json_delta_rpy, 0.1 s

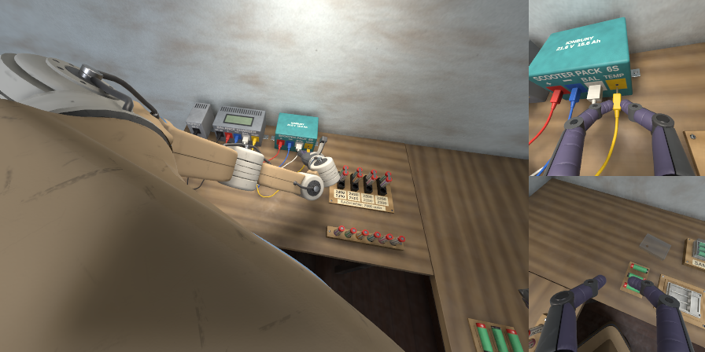R 425 -379 1017, 52 -37 -77, -58 -82 0, 31, tips 0 -24 146, 0 24 146. L 517 263 877, 54 54 -65, 59 -79 -16, 7, tips 0 12 145, 0 -11 146. Base. Head 45 60. Camera 62 46 1512, 35 36 -86, 71 -70 0

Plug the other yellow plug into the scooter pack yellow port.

{"left": {"position": {"x": 0.7, "y": 1.6, "z": -0.9}, "grip": 0.00}}
